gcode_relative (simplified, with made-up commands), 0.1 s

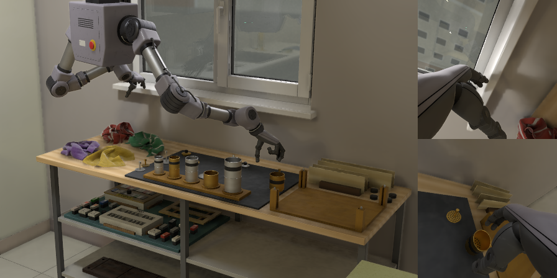R 397 -621 148, 0 0 -100, 88 -47 0, 77, tips 14 1 124, 25 93 125, 5 92 125, -11 40 66, -27 37 59. L 380 337 286, 21 56 -80, -94 -10 -31, 96, tips 15 12 123, 26 -105 124, 5 -106 125, -16 -106 122, -40 -102 103. Base. Camera -1422 -2331 970, 63 72 -28, 76 -65 1

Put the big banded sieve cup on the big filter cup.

T1 G91 G1 X4.4 Y-6.7 Z-7.6 A0.6 B0.0 C-0.6 S76.8
